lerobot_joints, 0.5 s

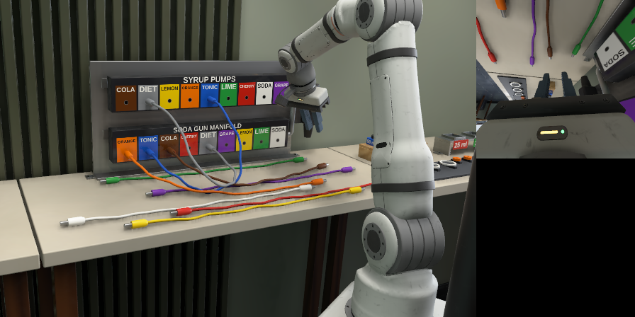R joints 36 13 100 -31 57 77, 433 -392 127, -8 -49 -87, 99 -14 0, 24. Torso joints 278. Base. Camera -145 845 421, 53 -80 -28, -82 -57 5
{"j1.pos": 36.0, "j2.pos": 12.9, "j3.pos": 99.8, "j4.pos": -31.5, "j5.pos": 57.1, "j6.pos": 77.4, "grip.pos": 22, "t1.pos": 278.2, "forward.pos": 0.0, "left.pos": 0.0, "turn_left.pos": 0.0}

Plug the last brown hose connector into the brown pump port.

{"j1.pos": 39.1, "j2.pos": 17.6, "j3.pos": 104.8, "j4.pos": -36.2, "j5.pos": 49.5, "j6.pos": 85.5, "grip.pos": 22, "t1.pos": 278.2, "forward.pos": 0.1, "left.pos": 0.0, "turn_left.pos": 0.0}
